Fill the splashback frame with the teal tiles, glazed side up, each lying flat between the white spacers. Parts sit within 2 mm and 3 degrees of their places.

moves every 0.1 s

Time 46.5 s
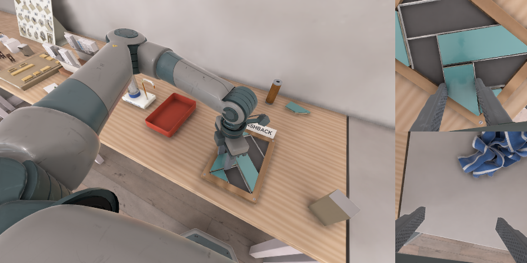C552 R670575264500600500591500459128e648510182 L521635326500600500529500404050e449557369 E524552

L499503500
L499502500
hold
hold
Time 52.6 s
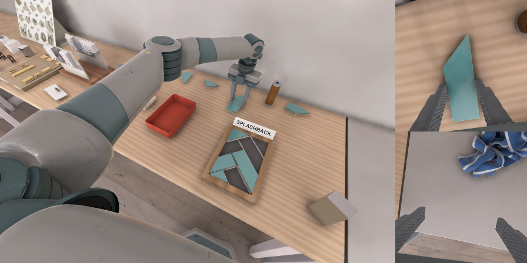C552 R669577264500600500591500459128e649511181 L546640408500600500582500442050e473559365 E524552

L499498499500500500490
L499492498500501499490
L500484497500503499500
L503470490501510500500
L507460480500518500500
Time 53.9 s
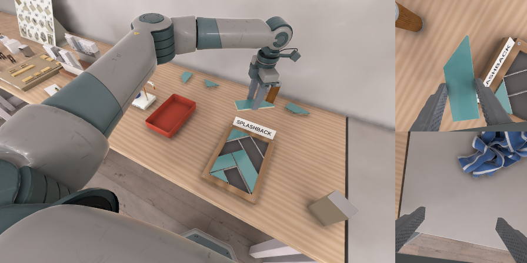C552 R669577264500600500591500459128e649510181 L554618381500600500506500400050e469547367 E524552

L501497455500538500500
L500500455499538500500e503500499
L498503455499538500500e502502500
L497505455499538500500e503503500
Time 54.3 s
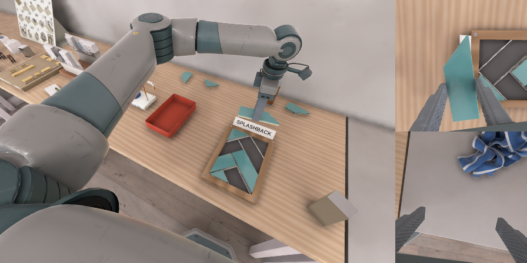C552 R669577264500600500591500459128e649510181 L554618367500600500466500406050e469547367 E524552

L495508454500538500500e502505500
L493511454500539500500e504506499
L491515455500538500500
L490519458499537500500
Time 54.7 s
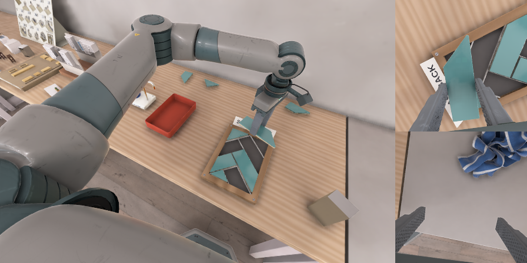C552 R669576264500600500591500459128e648510181 L552621350500600501423501436050e469548367 E524552

L490521464499532500500
L491521472499527500500
L494518482500520500500
L496514490500513500500
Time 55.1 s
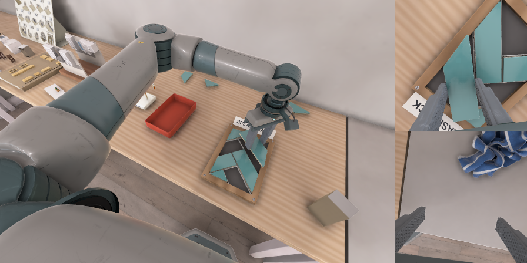C552 R669576264500600500591500459128e649510182 L550629339500600500406500466050e469553367 E524552

L498508496
hold
hold
L498499499500500500500
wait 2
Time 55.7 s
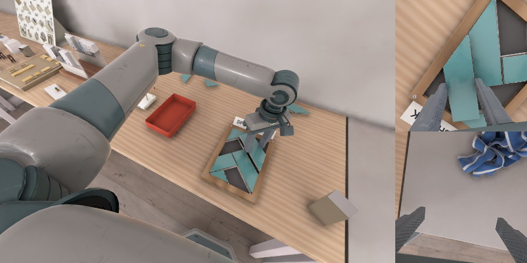C552 R669576264500600500591500459128e648510182 L549632338500600500404500471050e469555366 E524552

L499498500
L499500500
L499503501
L499506500
L499507500
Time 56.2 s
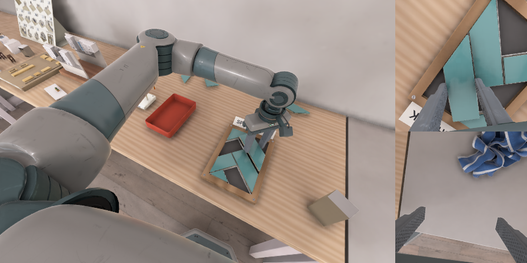C552 R669576264500600500591500459128e648510182 L549633339500600500404500471050e469556366 E524552

L499506500
L499505500
L499503500
hold
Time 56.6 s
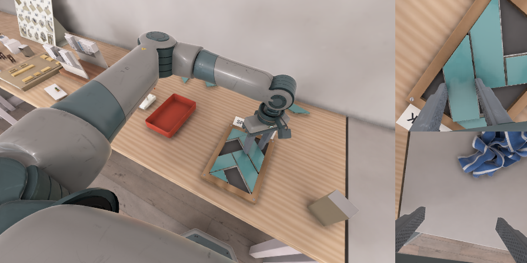C552 R669576264500600500591500459128e648510182 L550635339500600500404500471050e469557366 E524552

L499500499
hold
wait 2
L498499499500501500510
L498499499500501500507
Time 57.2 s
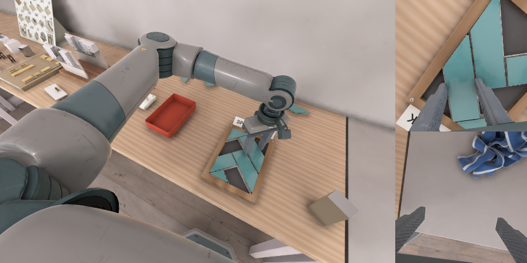C552 R669576264500600500591500459128e648510182 L550636339500600500404500472060e470557366 E524552

hold
hold
hold
L499499500
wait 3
L497492500500499500500
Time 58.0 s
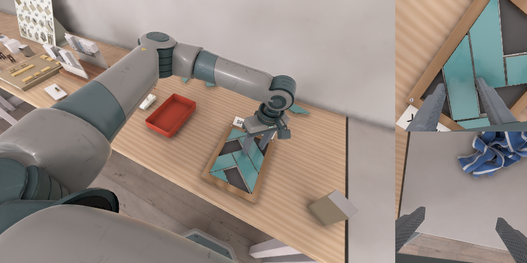C552 R669576264500600500591500459128e649510182 L549635339500600500404500472057e470557366 E524552

L494484501500496500500
L484471506500490500500
L472463511500482499509e471477507
L459460516500475500500e456474509
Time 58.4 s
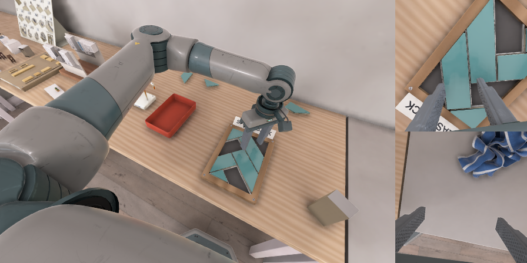C552 R669577264500600500591500459128e648510182 L545628340500600500407500462059e464553368 E524552

Re501499503 L450462519500470500517e449475507
L445466521500467500500
L443469522500466500509
L442472523499465500500
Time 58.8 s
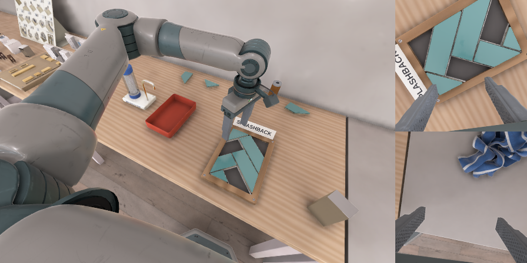C552 R669577264500600500591500459128e649511181 L528616348501600501428501430085e445545370 E524552

L441474523499465501500
L440476523499465501500
L440476523500465501500e440487489
L439478524500465501500e439486485
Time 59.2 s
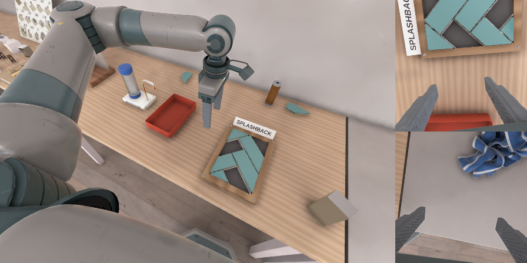C552 R670577264500600500591500459128e649511181 L507607356501600500464500407085e422541367 E524552

L439479524500465501500
L439480524500465501500
L440480524500466500500
L439481524500466500500
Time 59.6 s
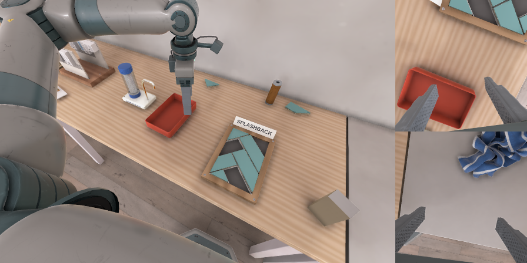C552 R670576264500600500591500459128e649510182 L487599365500600500505500400085e401537360 E524552

L439481524500466500500
L438482524500466501500e454496473
L438482524500466501500e457495472
L439483524500466501500
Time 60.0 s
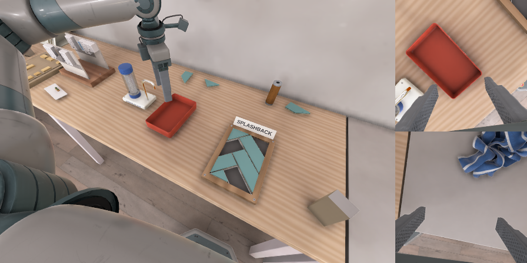C552 R670576264500600500591500459128e649511182 L466593373501600500545500411085e384536350 E524552

L439484524500466500500
L439484524500466500500
L438484524500466501500
L438484524500465501500
